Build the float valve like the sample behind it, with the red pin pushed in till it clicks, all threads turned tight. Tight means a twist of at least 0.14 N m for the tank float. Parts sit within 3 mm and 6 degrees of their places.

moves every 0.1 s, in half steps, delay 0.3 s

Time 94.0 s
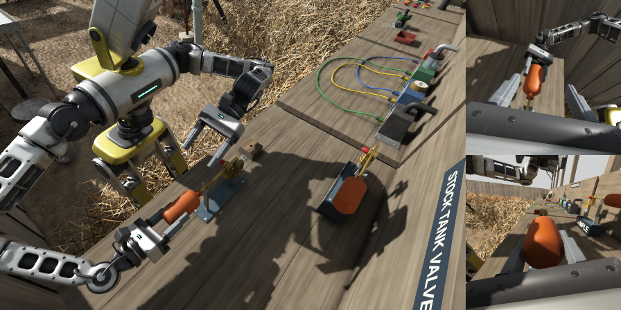C549 R478645322563500578577486438055e375624292 L488613341447553434422500563079e535609443

R500500500565500581500
R500500500564500578500
R500500500553500563500
R500500500538500547500
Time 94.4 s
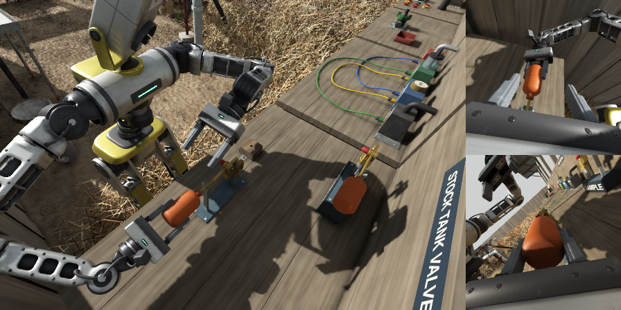C549 R478645322563500578562561450055e376622291 L488613341447553434422500563079e535609443

R500500500521500528500
hold
hold
hold
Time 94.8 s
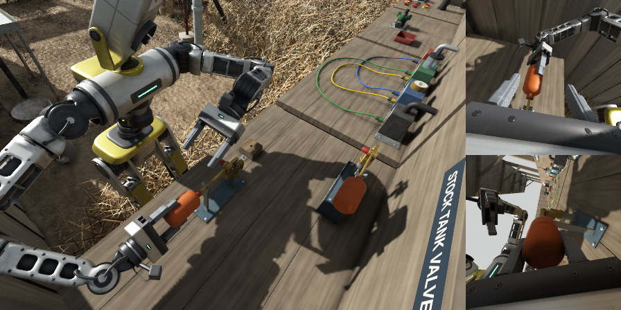C549 R478645322562500578530593476055e376621291 L488613341447553434422500563079e535609443

hold
hold
R500502500
hold
hold
R502502501501502503524
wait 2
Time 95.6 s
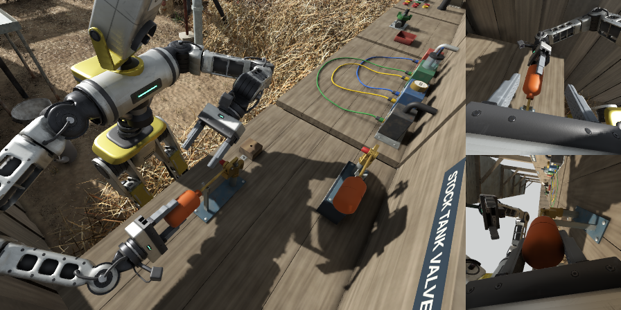C549 R478645322562500578528594478055e376621291 L488613341447553434422500563079e535609443

hold
R496500494
R488500487
R478500474
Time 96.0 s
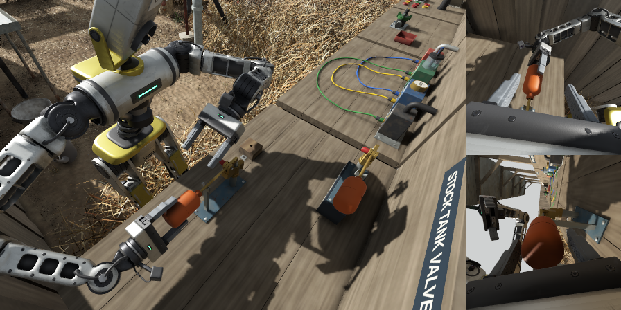C549 R478645322563500578526594478079e376621291 L488613341447553434422500563079e535609443

R465500457
R455500444
R447500437
R450500440
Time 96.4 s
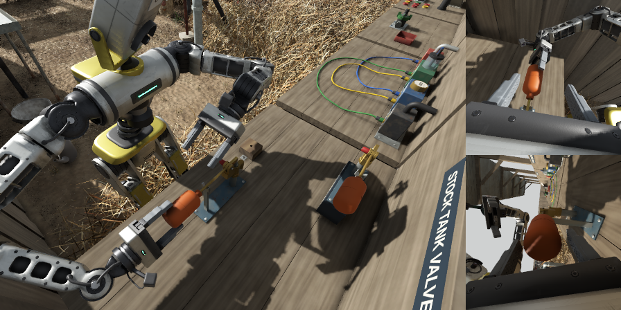C549 R473645316563500578526594478079e374618291 L488613341447553434422500563079e535609443

R460498453
R476500469
R490500487
hold
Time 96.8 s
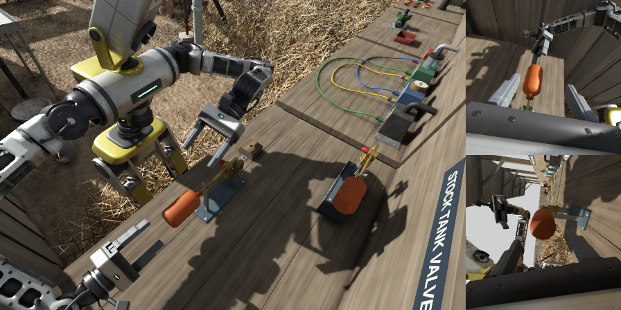C549 R462645303563500578526594478079e370614292 L488613341447553434422500563079e535609443

hold
R500500500
hold
hold
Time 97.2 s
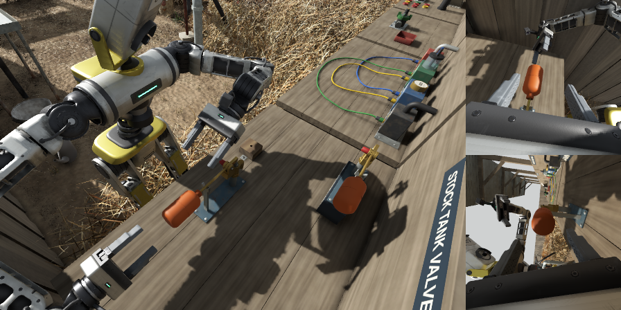C549 R461645302563500578526594478079e370614292 L488613341447553434422500563079e535609443

hold
hold
hold
hold
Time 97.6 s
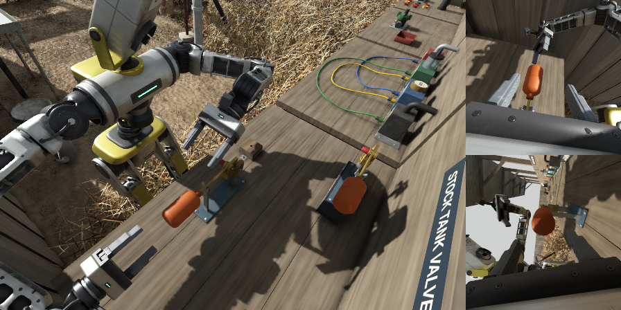C549 R461645301563500578526594478079e370614292 L488613341447553434422500563079e535609443

hold
hold
hold
hold
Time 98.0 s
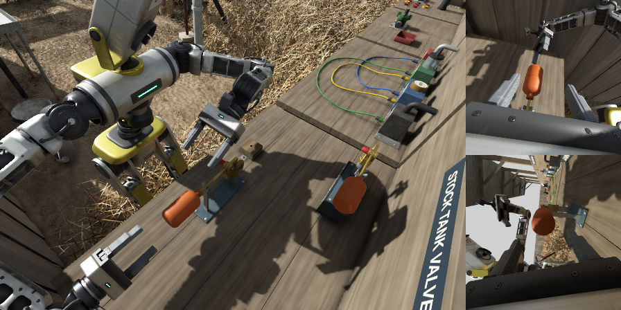C549 R461645301563500578526594478079e370614292 L488613341447553434422500563079e535609443

done
